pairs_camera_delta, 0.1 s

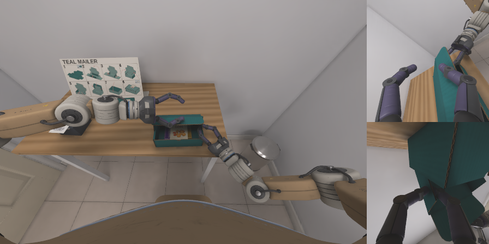R 90 22 576, -52 -68 51, -85 41 -32, 0, tips 0 -5 144, 0 8 147. L -10 -44 455, 92 -4 39, 0 100 10, 46, tips 0 31 146, 0 -32 147. Base. Head 0 52. Camera 1433, 0 -62 -79

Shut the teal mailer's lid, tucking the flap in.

R: position x=-1 y=-1 z=-1 rotation rx=+0.0 ry=-0.3 rz=-0.1 grip=+1 thumb thumb_x=+0 thumb_y=+22 thumb_z=-11 index index_x=+0 index_y=-46 index_z=-45 | L: position x=+0 y=+26 z=+17 rotation rx=+0.4 ry=-6.0 rz=-0.4 grip=+1 thumb thumb_x=+0 thumb_y=+1 thumb_z=+0 index index_x=+0 index_y=+0 index_z=+0 | base forward=+0 left=+0 turn_left=+0.0
